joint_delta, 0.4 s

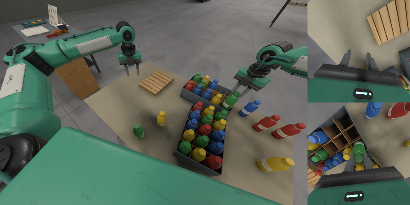R joints 112 46 -114 97 -76 81 -91, 613 -275 199, 0 0 -100, -68 -74 1, 28. L joints 93 55 -85 104 94 -97 77, 576 299 221, 0 0 -100, 47 -88 0, 48. Torso joints 585. Base. Head 18 51. Camera 127 24 589, 59 19 -78, 31 -95 0

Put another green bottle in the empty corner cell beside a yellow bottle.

R461498478507469450510473 L500501500501500500500500 B500500500 E499500
